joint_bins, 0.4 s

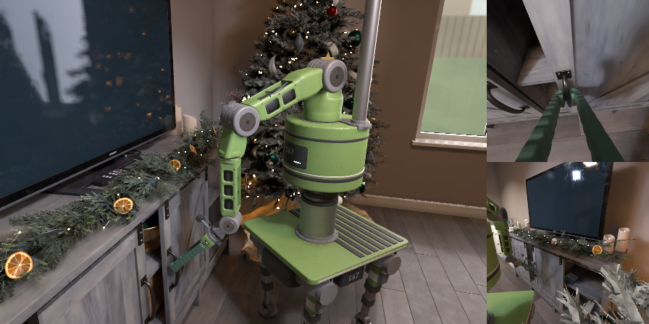R joints -3 104 77 45 -46 2, 663 -135 3, 52 -48 -71, -70 -72 -2, 15. Torso joints 41. Camera 1037 1026 838, -48 -82 -31, -87 50 2

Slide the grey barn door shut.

163 128 160 78 100 150 0 128
